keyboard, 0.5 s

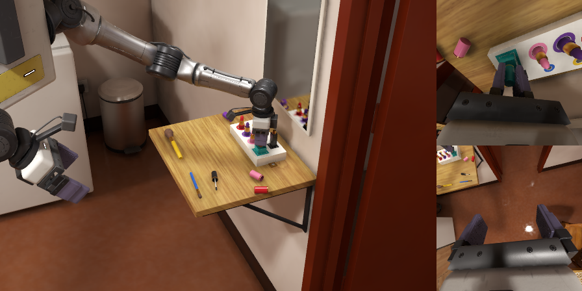R -270 697 866, 62 74 28, 37 4 -93, 94. L 147 1098 1558, 0 100 0, 16 0 99, 18. Base. Camera 2016, 0 58 81, 100 -1 0

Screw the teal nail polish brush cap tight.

L> e58 x6
